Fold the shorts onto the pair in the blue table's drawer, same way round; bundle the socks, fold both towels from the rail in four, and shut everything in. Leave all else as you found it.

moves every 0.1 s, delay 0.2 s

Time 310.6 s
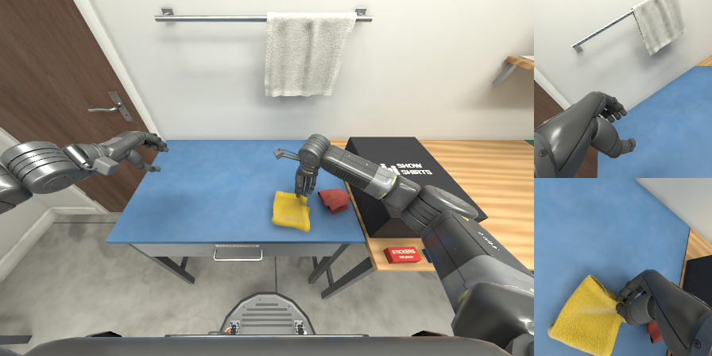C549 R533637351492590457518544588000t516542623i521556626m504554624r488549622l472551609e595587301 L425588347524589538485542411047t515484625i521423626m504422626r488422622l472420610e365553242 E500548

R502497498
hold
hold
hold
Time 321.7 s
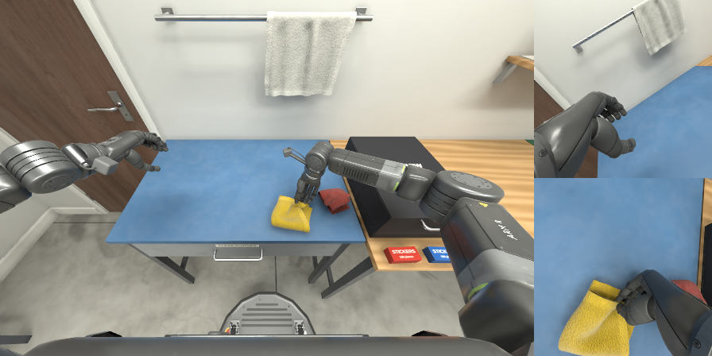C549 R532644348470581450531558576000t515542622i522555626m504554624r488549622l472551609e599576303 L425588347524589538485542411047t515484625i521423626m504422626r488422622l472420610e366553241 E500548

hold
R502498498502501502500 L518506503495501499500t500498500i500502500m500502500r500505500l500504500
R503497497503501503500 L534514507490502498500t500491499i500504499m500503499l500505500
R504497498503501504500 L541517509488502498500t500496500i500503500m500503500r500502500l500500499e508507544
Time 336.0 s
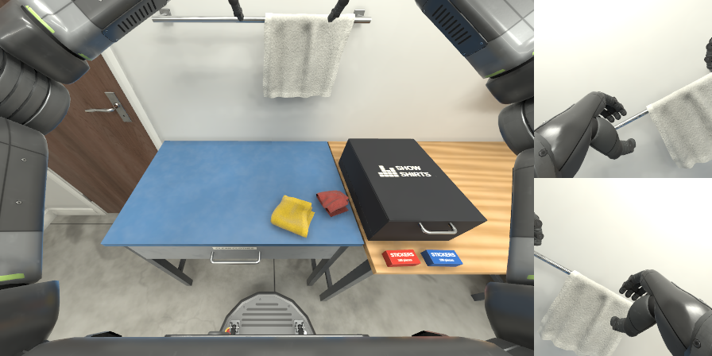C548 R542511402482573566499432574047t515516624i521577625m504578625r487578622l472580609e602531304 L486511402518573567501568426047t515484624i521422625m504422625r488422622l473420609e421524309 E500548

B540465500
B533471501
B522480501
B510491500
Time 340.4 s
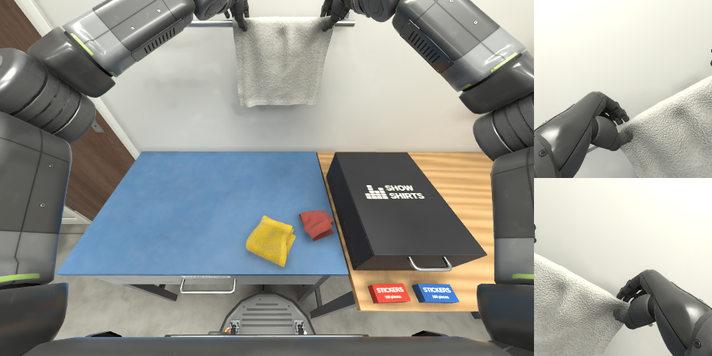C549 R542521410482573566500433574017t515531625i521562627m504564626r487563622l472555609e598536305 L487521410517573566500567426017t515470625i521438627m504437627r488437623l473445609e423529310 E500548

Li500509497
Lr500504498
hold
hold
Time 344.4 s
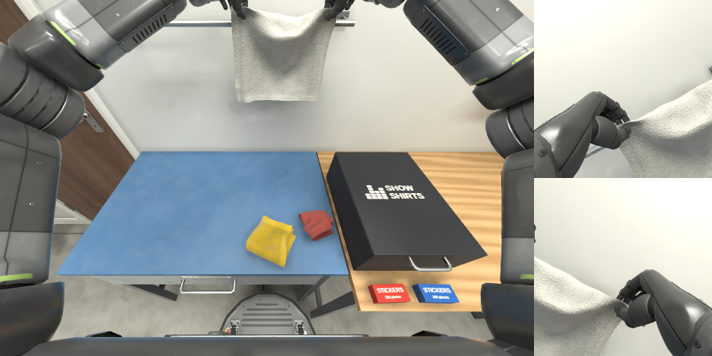C549 R542516405482573566500433574005t516538623i521557625m505558624r488558621l472555609e599534304 L487516405517573566500567426004t516461623i521442625m504443625r488440621l473446609e421527308 E500548

hold
hold
Rr500499500
hold
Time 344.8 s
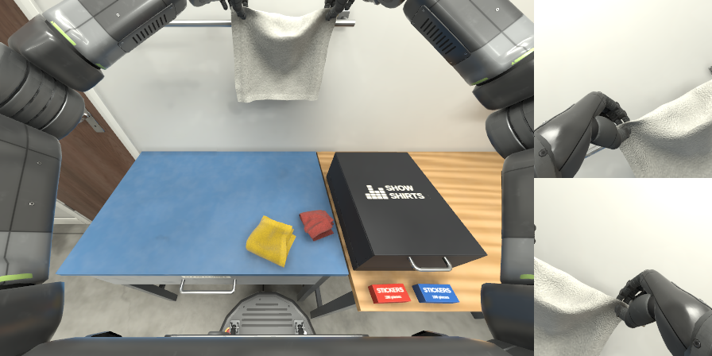C549 R542516405482573566500433574005t516538623i521557625m505558624r488557621l472555609e599534304 L487516405517573566500567426004t516461623i521442625m504443625r488440621l473446609e421527308 E500548

hold
hold
Rr500499500
hold
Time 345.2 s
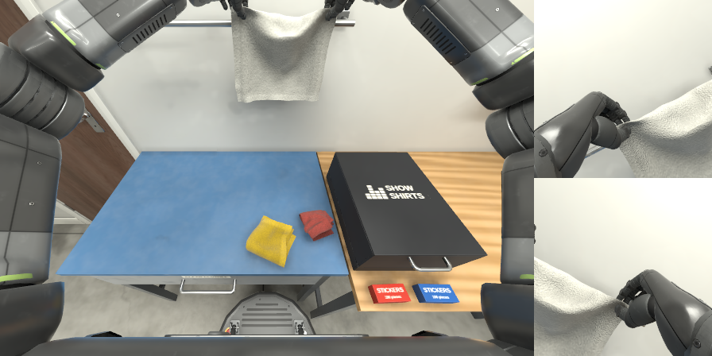C549 R542516405482573566500433574005t516538623i521557625m505558624r488556621l472555609e599534304 L487516405517573566500567426004t516461623i521442625m504443625r488440621l473446609e421527308 E500548

hold
hold
R500490495t500509497i500492498m500498500r500499500 L499490494t501490497i499507498m500503499e500492497
R500481491t501516494i499489496m500496499r500498499 L499481490t501484494i499511496m500505498r500501500
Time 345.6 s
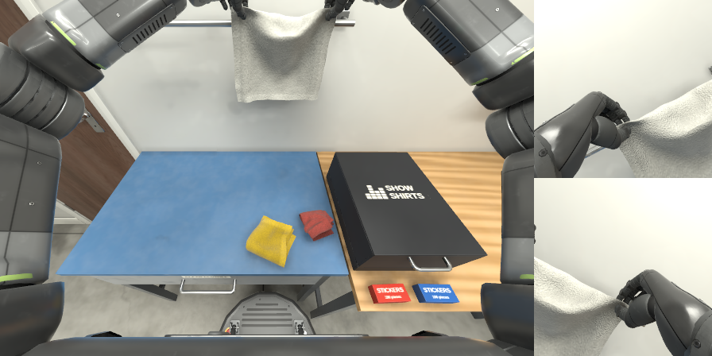C549 R542516405482573566500433574005t516538623i521557625m505558624r488556621l472555609e599534304 L487516405517573566500567426004t516461623i521442625m504443625r488440621l473446609e421527308 E500548

R500476488e499486496 L498477488t502483493
R500476488t501517494i499488496m500496499l500499500 L498478488t502482493i499511496m501505498r500501500
R501477489 L498478490r500502500
R500478489t502517493l500499500 L499478490
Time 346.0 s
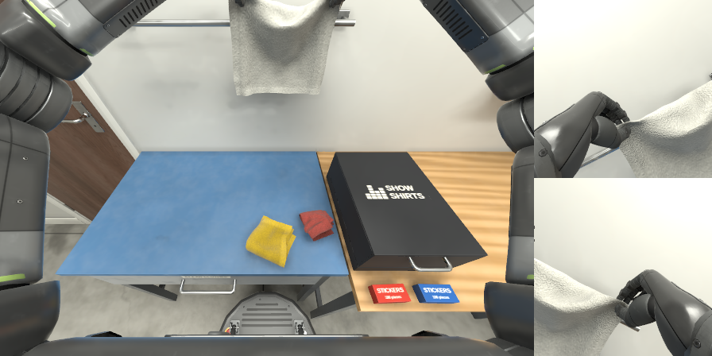C549 R542509402482573566500433574003t516538623i520557625m504556624r488554621l472555609e599530303 L487509402517573566500567426003t516461623i521443625m503443625r488441621l473446609e421523307 E500548

R500479489t502518493i499486495m500496498l500498500 L499480489i499512496m500506498l500501500
R500479487 L499479487r500502500
R500479485 L499479485
R500480484t502519493m500496499 L498480484t502482493l500501500
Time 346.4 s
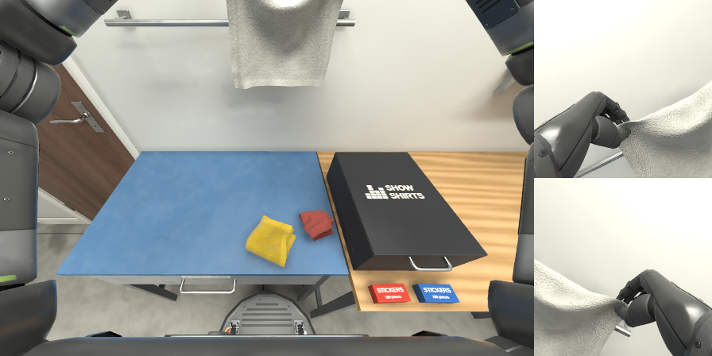C549 R543502398482573566500433574003t516538623i521556626m504556624r488554620l472553609e599526301 L487502398517573566500567426003t515460623i521442625m504443625r488443621l473446609e422519305 E500548

R500480485 L498480485i500512495r500502499e500488494
R500480486 L498480486e500487493
R499479486i500485495m500495498l500499500 L499480486m501506497
R499480485t502520492 L499480485
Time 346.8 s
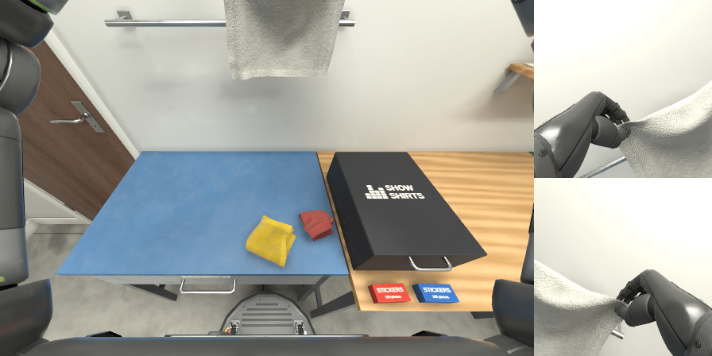C549 R543492392482573566500433574003t516538624i520557626m504555625r488554620l472552609e599522300 L486492392517573566500567426003t515461623i521443625m504444625r488445621l473447609e421515303 E500548

R500480483 L499480483
R500480480i498485494l500499500 L499479480
R500479479e501487491 L499480479
R500479479 L499479478
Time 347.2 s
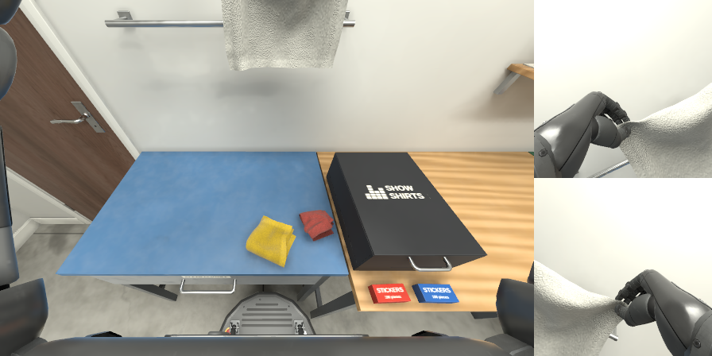C549 R543484386482573566500433574002t516538624i523556626m504555625r488554620l472551609e598518298 L486484386517573566500567426003t516461623i522443625m505444625r488446620l473447609e422510300 E500548

R500479479m501495498 L499479479
R499481479 L499481479
R499491477499500499500 L499492478499500500500
R499502474498500499500m500495498 L499502474498500500500e489496492
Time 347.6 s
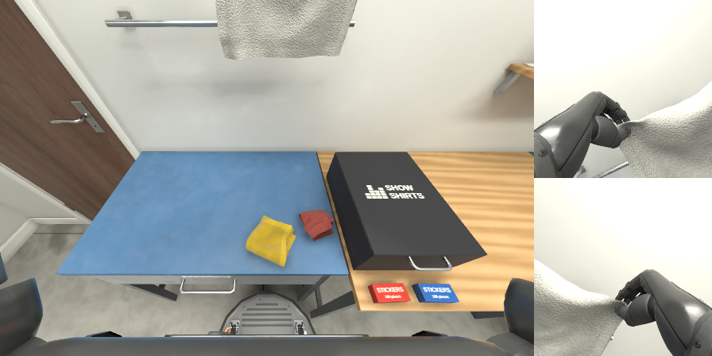C549 R544476378482573566500433574002t515538624i522556626m504555625r488554620l472550609e598512295 L486476377517573566500567426003t516460623i522443625m505444625r488446620l473447609e422505297 E500548

R500507473498500500500 L499507473497500500500e487497492
R500507474498500500500 L499507474
R500504483498500500500 L500504483
L499501494499500500500
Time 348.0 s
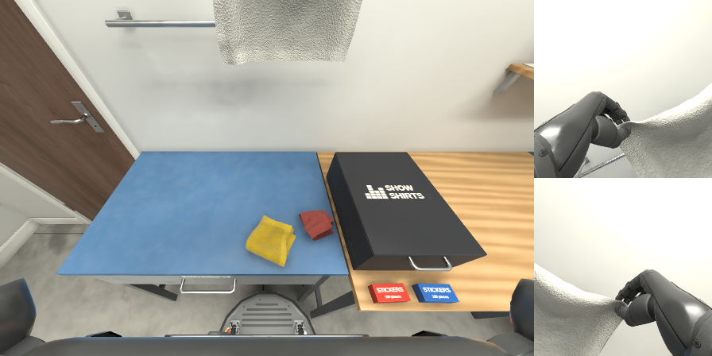C549 R544477367483574564500435576002t515538624i522556626m504554625r488554620l472550609e602512291 L486477367517575564500565424003t516461623i522443625m505444625r488446620l473447609e418504294 E500548

hold
R499499500 L499499500
hold
hold
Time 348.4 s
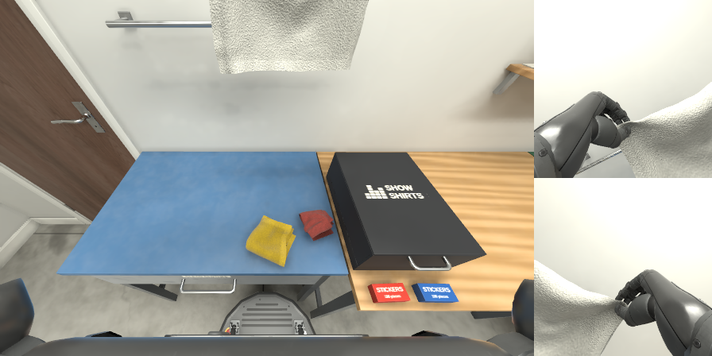C549 R544478365483575563500436576002t515538624i522556626m504554625r488554620l472550609e604512291 L486478365517575564501564424003t516461623i522443625m505444625r488446620l473447609e416504294 E500548

R499498497 L500498497
R499498497 L500498497
R499498498
hold
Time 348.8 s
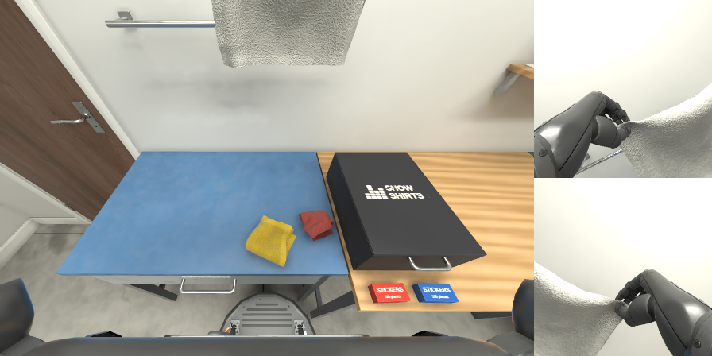C549 R544478364483575563500436577002t515538624i522556626m504554625r488554620l472550609e604512290 L486478364517575563500564423003t516461623i522443625m505444625r488446620l473447609e417504294 E500548

hold
hold
hold
hold
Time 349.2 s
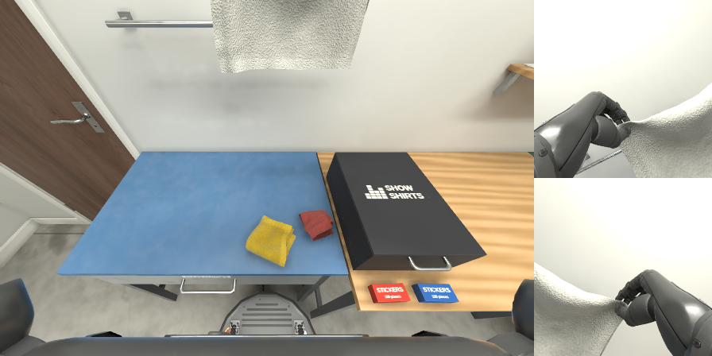C549 R543478365483575563500436577002t515538624i522556626m504554625r488554620l472550609e603512290 L486478364517575563500564423003t516461623i522443625m505444625r488446620l473447609e417503293 E500548

hold
hold
hold
hold
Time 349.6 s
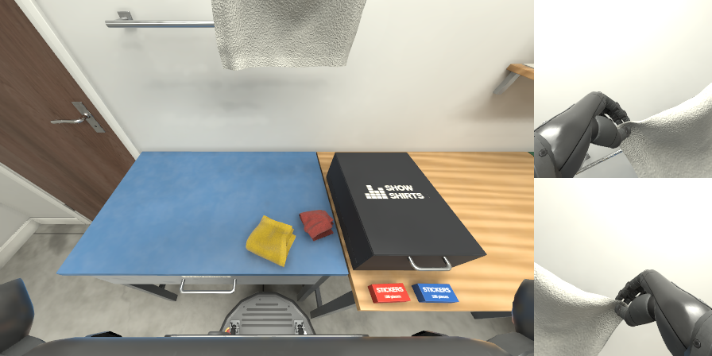C549 R543478364483575563500436577002t515538624i522556626m504554625r488554620l472550609e603512290 L486478364517575563500564423003t516461623i522443625m505444625r488446620l473447609e417503294 E500548

hold
hold
hold
hold
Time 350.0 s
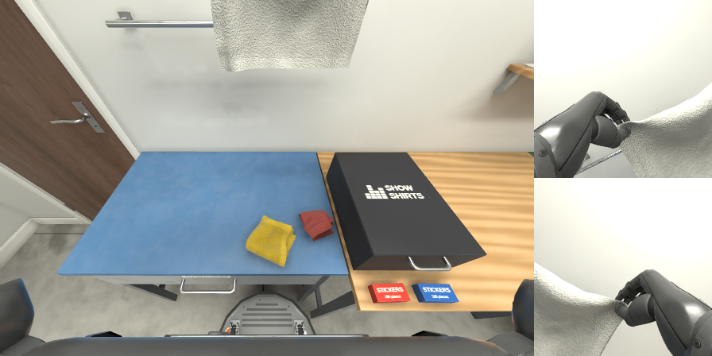C549 R544478365483575563500436577002t515538624i522556626m504554625r488554620l472550609e603512290 L486478364517575563500564423003t516461623i522443625m505444625r488446620l473447609e417503293 E500548

hold
hold
hold
B500501500
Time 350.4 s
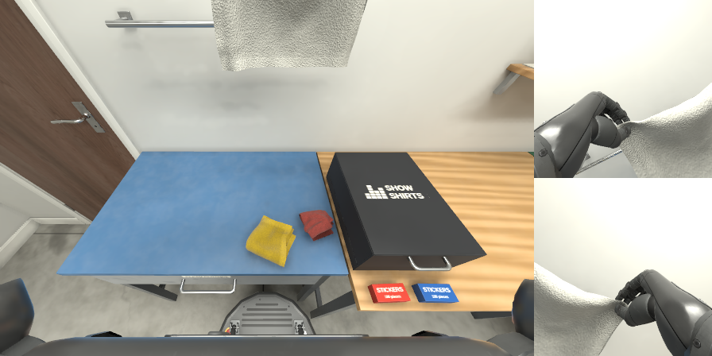C549 R543478364483575563500436577002t515538624i522556626m504554625r488554620l472550609e603512290 L486478364517575563500564423003t516461623i522443625m505444625r488446620l473447609e417503294 E500548

B499506500
B496514500
B494523500
B491531500
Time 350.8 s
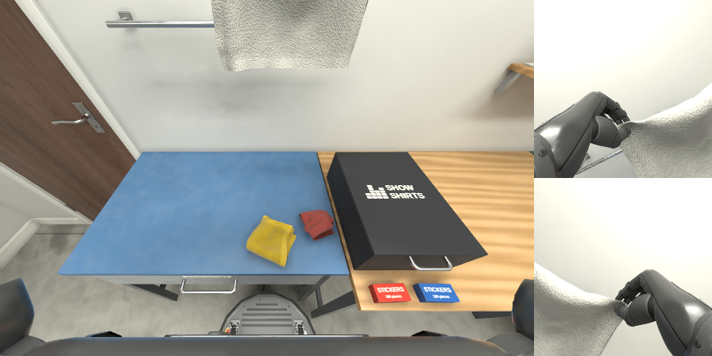C549 R544478364483575563500436577002t515538624i522556626m504554625r488554620l472550609e603512290 L486478364517576563500564423003t516461623i522443625m505444625r488446620l473447609e416503293 E500548

B489540500
B487546500
B486552500
B485557500
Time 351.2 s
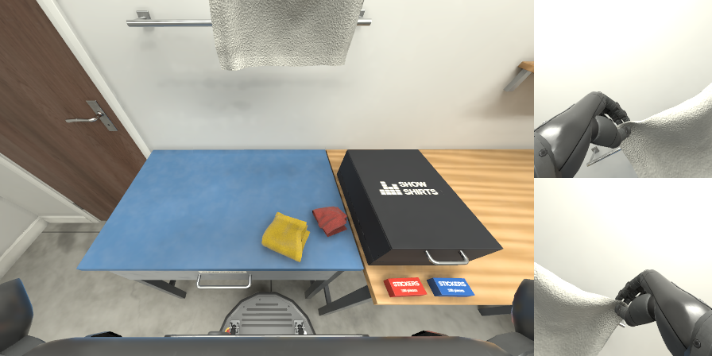C549 R542477364483575563500436577002t515538624i522556626m504554625r488554620l472550609e605511291 L485478364517575564501564423003t516461623i522443625m505444625r488446620l473447609e417504294 E500548

B484560500
B483562500
B482564501
B483564501
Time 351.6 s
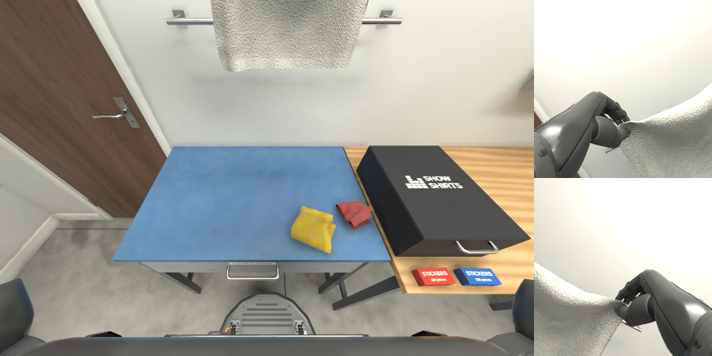C549 R543478364483575563500436577002t515538624i522556626m504554625r488554620l472550609e606512291 L486478364517575563500564423003t516461623i522443625m505444625r488446620l473447609e420503294 E500548

B483564500
B484560500
B485556500
B486551500
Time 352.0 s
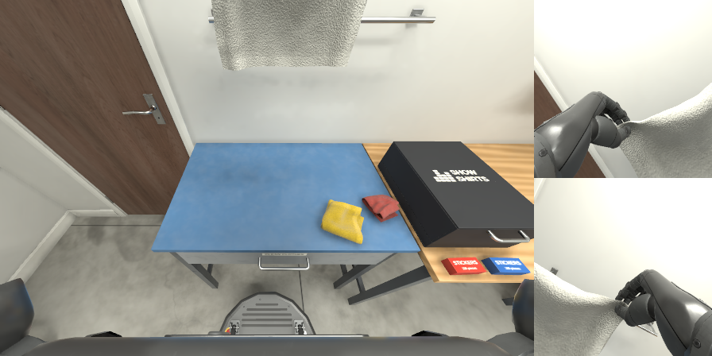C549 R543477364483575563500436577002t515538624i522556626m504554625r488554620l472550609e607512292 L486478364517575563501564423003t516461623i522443625m505444625r488446620l473447609e421503295 E500548

B487546500
B489538500
B492531500
B494523500
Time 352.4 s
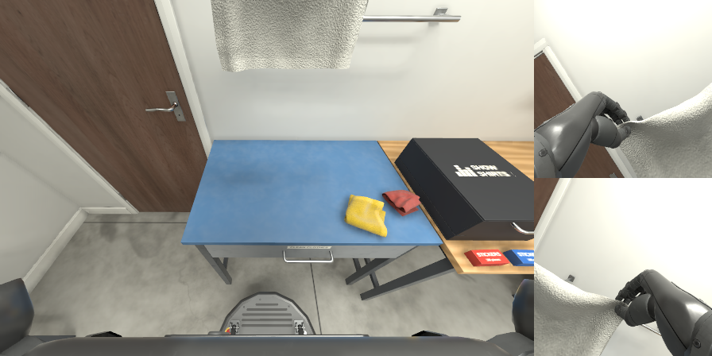C549 R544477365483576563500436577002t515538624i522556626m504554625r488554620l472550609e607512291 L486478364517575563501564423003t516461623i522443625m505444625r488446620l473447609e420503294 E500548

B496515500
hold
hold
hold
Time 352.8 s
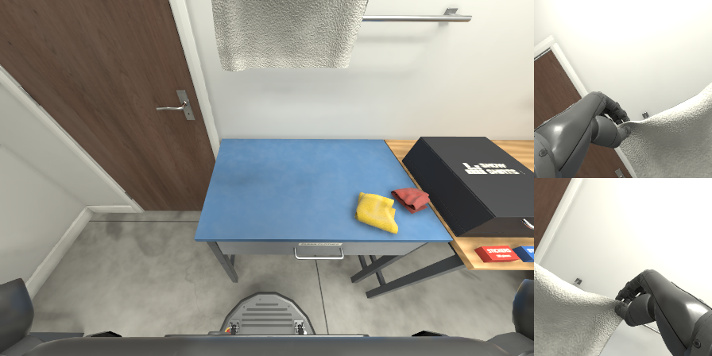C549 R544477365483575563500436577002t515538624i522556626m504554625r488554620l472550609e605512291 L486478364517575563501564423003t516461623i522443625m505444625r488446620l473447609e419503294 E500548

hold
hold
hold
hold
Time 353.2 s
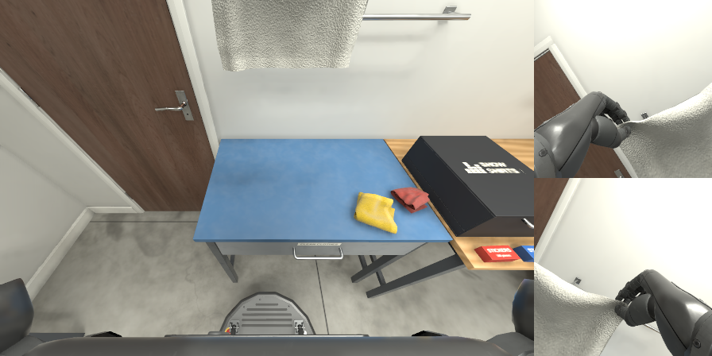C549 R544478365483575563500436577002t515538624i522556626m504554625r488554620l472550609e603512290 L486478364517575563500564423003t516461623i522443625m505444625r488446620l473447609e416503293 E500548

hold
hold
hold
R498517506498500500500 L498517506498500500500
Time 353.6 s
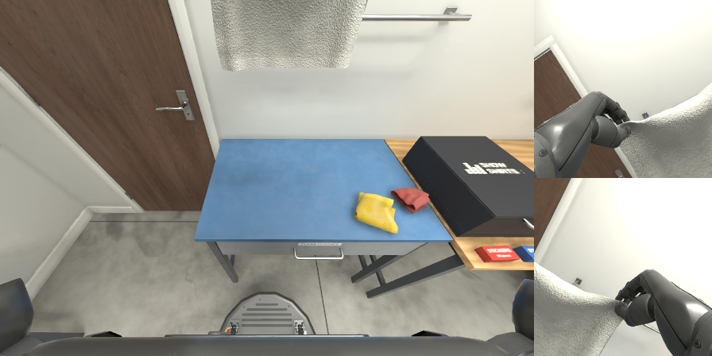C549 R543477364483575563500436577002t515538624i522556626m504554625r488554620l472550609e604512290 L486478364517575563500564423003t516461623i522443625m505444625r488446620l473447609e417503294 E500548

R496534514497500500500 L495534514497500500500
R494542519496500500500 L493542519496500500500
R494542519496500500500 L493542519496500500500
R494542518496500500500e505518506 L494542518496500500500e489520507
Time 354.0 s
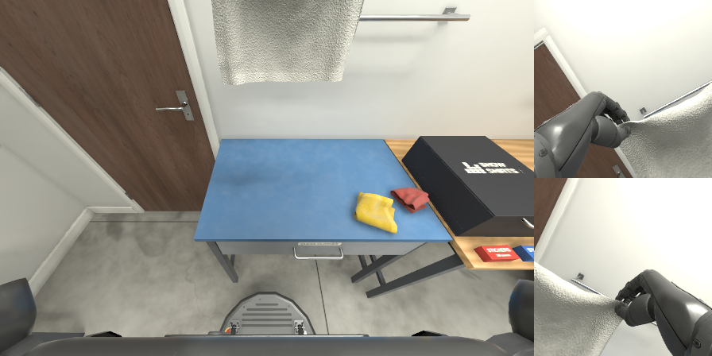C549 R543487369483577561500438578002t515538624i522556626m504554625r488554620l472550609e604515292 L485487369517577561500562422003t516461623i522443625m505444625r488446620l473447609e415507296 E500548

R495540516496500500500e504516505 L494540516496500500500t502481492e490518505
R496540515496500500500 L494540515496500500500e491520506
R495541516496500500500 L495541516496500500500e493521507
R495541517497500500500 L495541517496500500500e494521507
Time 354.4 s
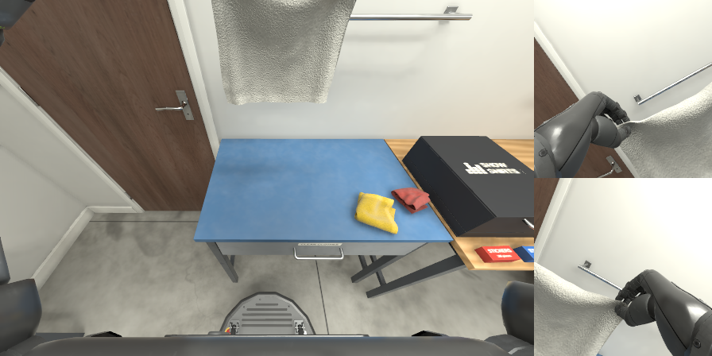C549 R541505376483581556500443582002t515538624i522555626m504554625r488554620l472550609e606523295 L483506376517581556500557418003t516461623i522443625m505444625r488446620l473447609e410516299 E500548

R495541518496500500500 L494541518496500500500e494521506
R495542518496500500500 L493542518496500500500e495521506
R495541517496500500500 L494541517497500500500e495522505
R496540515497500500500 L496540515497500500500e497521505
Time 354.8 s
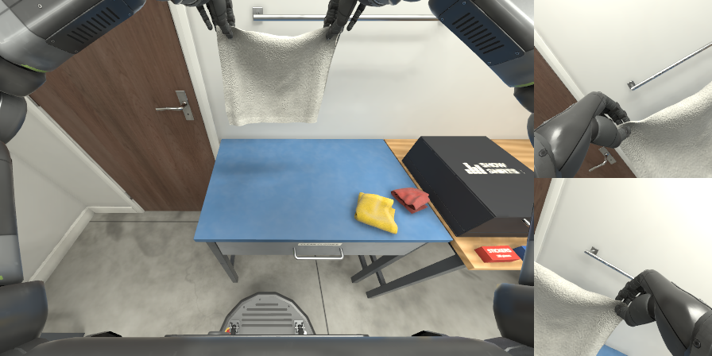C549 R539524384483584551500448585002t515538624i522555626m504554625r488554620l472550609e606531298 L480524384517584551500552415003t516461623i522443625m505444625r488446620l473447609e408525302 E500548

R497540514497500500500 L497541514497500500500e499518505
R498540513497500500500 L498540513497500500500
R498539513497500500500 L498539513497500500500
R498540513497500500500 L498539513497500500500
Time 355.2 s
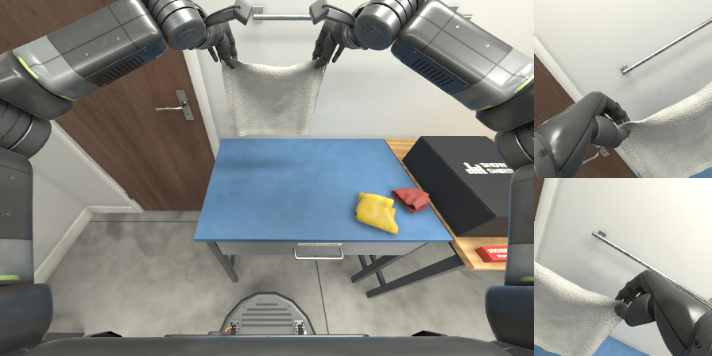C549 R537542391483587547500452588002t515538624i522555626m504554625r488554620l472550609e605538301 L479542391517586547500548412003t516461623i522443625m505444625r488446620l473447609e406533304 E500548

R498540514497500500500 L498540514497500500500
R498540514497500500500e493516506 L498540514497500500500e505518504
R498540513497500500500e493515505 L498540514497500500500e505518506
R498539513498500500500e492516506 L498539513497500499500e505518504
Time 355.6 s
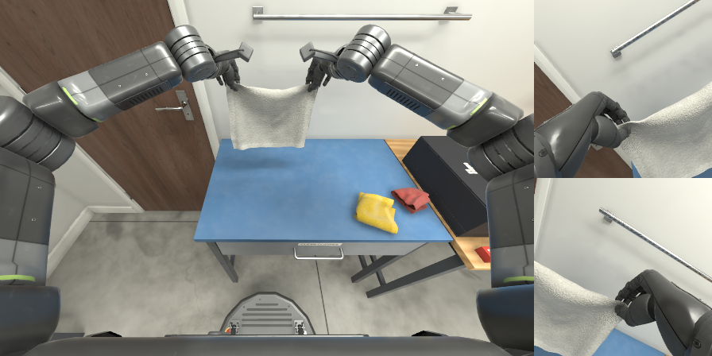C549 R536560397483589543500457590002t515538624i522555626m504554625r488554620l472550609e604546303 L478560397517589543500544410003t516461623i522443625m505444625r488446620l473447609e407542306 E500548

R498540513498500500500e490517506 L498540513497500500500e507518506
R498540514497500500500 L497540514498500500500e508519505
R498537513497500500500 L498537513498500500500e508517504
R499523507 L498524507
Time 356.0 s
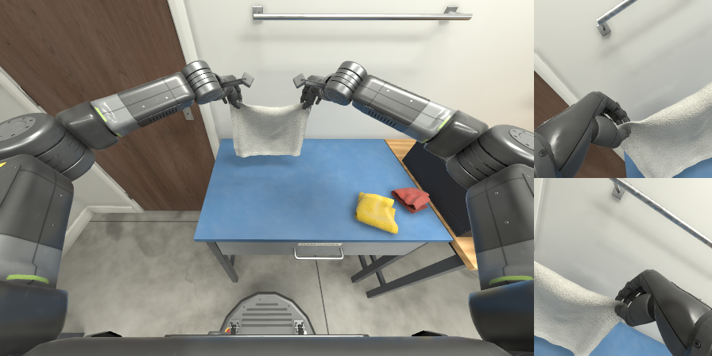C549 R536578403483590539500460592002t515538624i522555626m504554625r488554620l472550609e601553306 L477578403517591539500539408003t516461623i522443625m505444625r488446620l473447609e409549308 E500548

R500506501
L500498498500500500500
hold
hold
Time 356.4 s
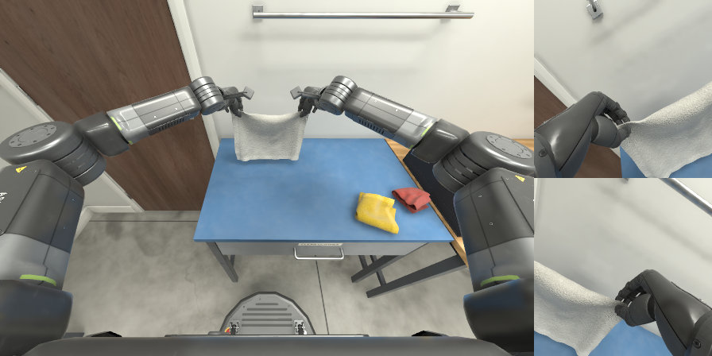C549 R535586406483591537500462593002t515538624i522555626m504554625r488554620l472550609e598557307 L477586406518591537500538407003t516461623i522443625m505444625r488446620l473447609e412553308 E500548

L500499499
hold
R500499500
R500499500
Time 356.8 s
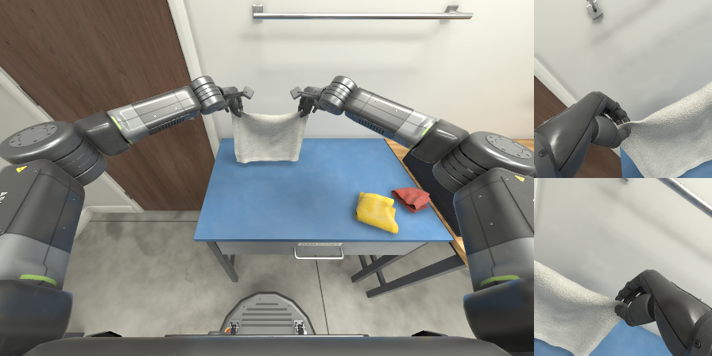C549 R535586406483591537500462593002t515538624i522555626m504554625r488554620l472550609e598557307 L477586406517591537500538407003t516461623i522443625m505444625r488446620l473447609e412553309 E500548

hold
hold
hold
hold
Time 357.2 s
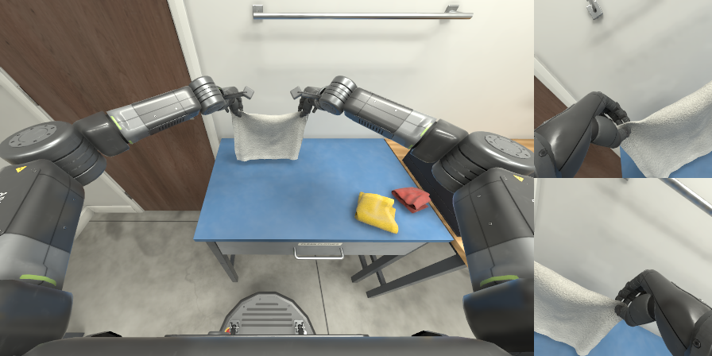C549 R535586407483591537500462593002t515538624i522555626m504554625r488554620l472550609e597557307 L477586406517591537500538407003t516461623i522443625m505444625r488446620l473447609e412553309 E500548

hold
hold
hold
hold
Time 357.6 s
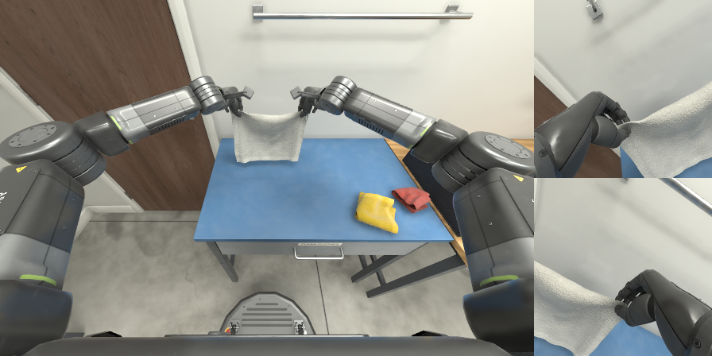C549 R535586406483591537500462593002t515538624i522555626m504554625r488554620l472550609e597557307 L477586406517591537500538407003t516461623i522443625m505444625r488446620l473447609e412553309 E500548

hold
hold
hold
hold
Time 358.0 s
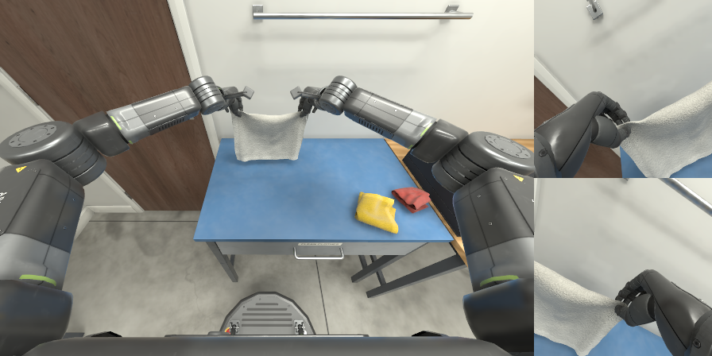C549 R535586406483591537500462593002t515538624i522555626m504554625r488554620l472550609e597557307 L477586406517591537500538407003t516461623i522443625m505444625r488446620l473447609e412553309 E500548

hold
hold
hold
hold
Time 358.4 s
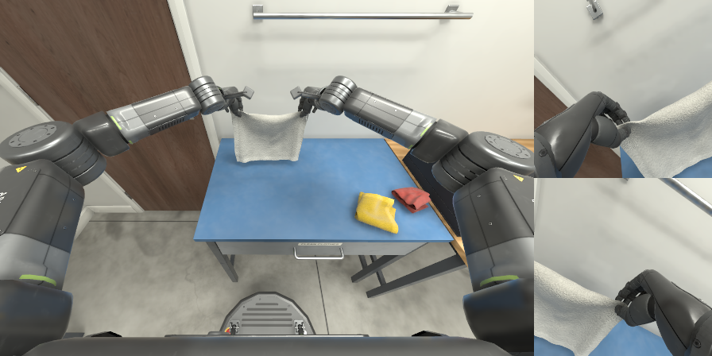C549 R535586406483591537500462593002t515538624i522555626m504554625r488554620l472550609e597557307 L477586406517591537500538407003t516461623i522443625m505444625r488446620l473447609e412553309 E500548

hold
hold
hold
hold
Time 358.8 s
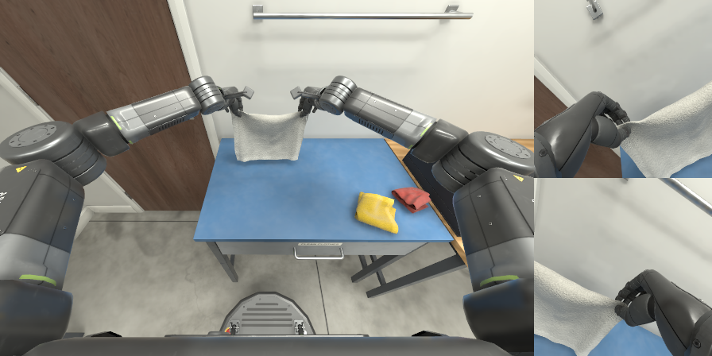C549 R535586406483591537500462593002t515538624i522555626m504554625r488554620l472550609e597557307 L477586406517591537500538407003t516461623i522443625m505444625r488446620l473447609e412553309 E500548

hold
hold
hold
hold
